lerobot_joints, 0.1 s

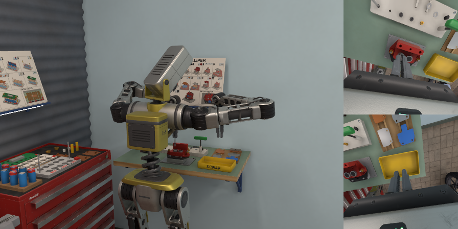R joints 113 70 -100 137 -84 89 -116, 322 -237 181, 14 1 -99, 4 -100 0, 9. L joints 108 23 -103 118 -80 78 -81, 341 41 147, 4 1 -100, 13 -99 0, 4. Torso joints 476. Base. Camera -1371 -723 651, 89 41 -20, 41 -91 -1
{"right_j1.pos": 112.8, "right_j2.pos": 70.0, "right_j3.pos": -100.1, "right_j4.pos": 137.2, "right_j5.pos": -83.5, "right_j6.pos": 88.6, "right_j7.pos": -115.7, "right_grip.pos": 8, "left_j1.pos": 108.1, "left_j2.pos": 23.3, "left_j3.pos": -102.8, "left_j4.pos": 117.7, "left_j5.pos": -79.9, "left_j6.pos": 78.1, "left_j7.pos": -81.0, "left_grip.pos": 4, "t1.pos": 476.0, "forward.pos": 0.0, "left.pos": 0.0, "turn_left.pos": 0.0}

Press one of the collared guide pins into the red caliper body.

{"right_j1.pos": 112.8, "right_j2.pos": 70.0, "right_j3.pos": -100.1, "right_j4.pos": 137.2, "right_j5.pos": -83.5, "right_j6.pos": 88.6, "right_j7.pos": -115.7, "right_grip.pos": 8, "left_j1.pos": 107.6, "left_j2.pos": 15.6, "left_j3.pos": -103.0, "left_j4.pos": 115.4, "left_j5.pos": -84.9, "left_j6.pos": 76.8, "left_j7.pos": -78.7, "left_grip.pos": 0, "t1.pos": 476.0, "forward.pos": -0.1, "left.pos": 0.0, "turn_left.pos": 0.0}
